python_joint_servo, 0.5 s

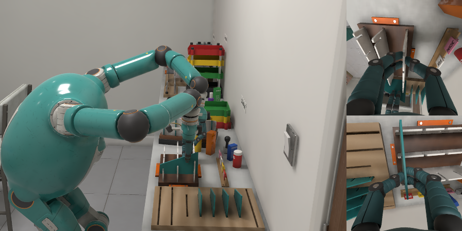R joints 115 75 -74 109 106 -86 -30, 487 -185 93, -2 11 -99, 0 99 11, 0, tips 0 -6 144, 12 9 146, -12 9 146. L joints 134 51 -101 91 -56 63 58, 516 8 75, -9 -28 -96, 100 -3 -8, 0, tips 0 8 144, 12 -7 146, -12 -7 146. Torso joints 369. Base. Camera 437 -1618 754, 0 94 -33, 100 1 2
right.servo_j([2.003, 1.314, -1.286, 1.901, 1.848, -1.499, -0.523])
right.gripper.move(0.000)
right.move_thumb(0.000, -0.006, 0.144)
right.move_index(0.012, 0.009, 0.146)
right.move_middle(-0.012, 0.009, 0.146)
left.servo_j([2.338, 0.883, -1.755, 1.596, -0.973, 1.100, 1.011])
left.gripper.move(0.000)
left.move_thumb(0.000, 0.008, 0.144)
left.move_index(0.012, -0.007, 0.146)
left.move_middle(-0.012, -0.007, 0.146)
torso.move(0.369)
base.move(0.000, 0.000, 0.000)

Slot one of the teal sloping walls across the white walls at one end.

right.servo_j([1.978, 1.308, -1.293, 1.904, 1.826, -1.477, -0.524])
right.move_thumb(0.000, 0.012, 0.134)
right.move_index(0.012, -0.010, 0.137)
right.move_middle(-0.012, -0.008, 0.137)
left.servo_j([2.335, 0.881, -1.758, 1.595, -0.976, 1.098, 1.010])
left.move_thumb(0.000, -0.014, 0.132)
left.move_index(0.012, 0.010, 0.137)
left.move_middle(-0.012, 0.011, 0.137)
